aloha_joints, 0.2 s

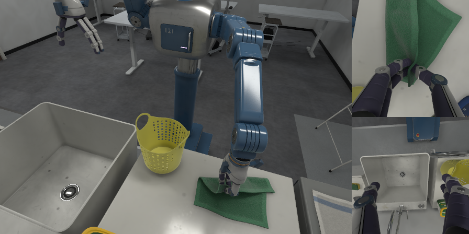R joints 161 0 85 0 -76 -90, 547 -225 392, 0 0 -100, 0 100 0, 126, tips 0 -75 146, 12 74 147, -12 74 147. L joints 104 13 40 -2 -61 -166, 700 353 67, 2 -2 -100, 90 44 1, 0, tips 0 8 147, 12 -6 147, -12 -6 148. Torso joints 774. Camera 1067 277 650, -72 -21 -66, -31 95 4
[1.810, 0.228, 0.702, -0.032, -1.070, -2.895, 0.00, 0.000, 0.008, 0.147, 0.012, -0.006, 0.147, -0.012, -0.006, 0.148, 2.811, 0.000, 1.475, 0.000, -1.319, -1.571, 1.00, 0.000, -0.075, 0.146, 0.012, 0.074, 0.147, -0.012, 0.074, 0.147, 0.774]

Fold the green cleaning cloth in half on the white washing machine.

[1.795, 0.202, 0.703, -0.017, -0.973, -2.907, 0.00, 0.000, -0.006, 0.140, 0.012, 0.004, 0.142, -0.012, 0.007, 0.142, 2.810, 0.001, 1.475, -0.001, -1.319, -1.571, 1.00, 0.000, -0.075, 0.146, 0.012, 0.074, 0.147, -0.012, 0.074, 0.147, 0.774]
